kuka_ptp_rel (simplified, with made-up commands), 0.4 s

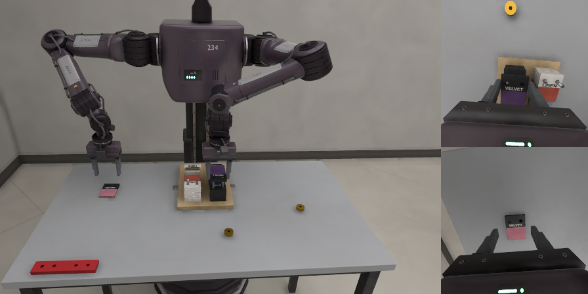R joints 85 107 -125 135 -58 -26 112, 203 -359 913, 1 0 -100, 3 100 0, 70. L joints 97 18 -118 122 -64 -7 10, 311 46 956, 0 0 -100, -2 -100 0, 57. Torso joints 837. Base. Camera 1225 -48 1553, -88 9 -47, 9 100 3

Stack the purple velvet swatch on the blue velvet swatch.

L: PTP_REL {A1 -1.35, A2 -0.27, A3 -1.05, A4 -1.18, A5 0.86, A6 -1.29, A7 -1.02}
L: GRIP(47.4)
